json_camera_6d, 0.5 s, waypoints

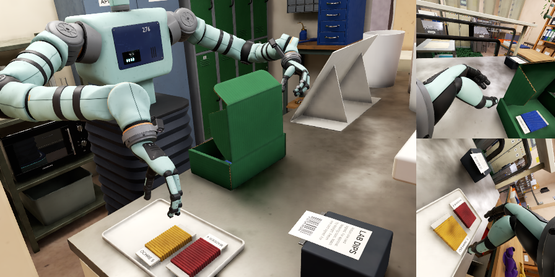R -89 120 611, -7 97 23, 72 21 -66, 70, tips 13 -2 105, 18 81 106, 3 81 105. L 247 -147 980, -48 84 -26, -74 -22 64, 30, tips 13 -18 105, 18 -61 105, 4 -60 105. Base. Camera 456, -9 -91 -39
{"right": {"position": [-0.089, 0.120, 0.611], "rotation": [0.694, -0.114, 0.711, 0.717, 0.211, -0.665], "gripper": 0.070, "thumb": [0.013, -0.002, 0.105], "index": [0.018, 0.081, 0.106], "middle": [0.003, 0.081, 0.105]}, "left": {"position": [0.247, -0.147, 0.980], "rotation": [-0.478, -0.502, -0.721, -0.736, -0.220, 0.641], "gripper": 0.030, "thumb": [0.013, -0.018, 0.105], "index": [0.018, -0.061, 0.105], "middle": [0.004, -0.060, 0.105]}, "base": [0.000, 0.000, 0.000]}

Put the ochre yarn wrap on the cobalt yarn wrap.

{"right": {"position": [-0.082, 0.189, 0.650], "rotation": [0.726, -0.105, 0.680, 0.683, 0.230, -0.694], "gripper": 0.064, "thumb": [0.013, 0.004, 0.105], "index": [0.018, 0.079, 0.106], "middle": [0.003, 0.077, 0.105]}, "left": {"position": [0.247, -0.147, 0.980], "rotation": [-0.477, -0.503, -0.721, -0.736, -0.219, 0.641], "gripper": 0.031, "thumb": [0.013, -0.017, 0.105], "index": [0.018, -0.061, 0.105], "middle": [0.004, -0.060, 0.105]}, "base": [0.000, 0.000, 0.000]}
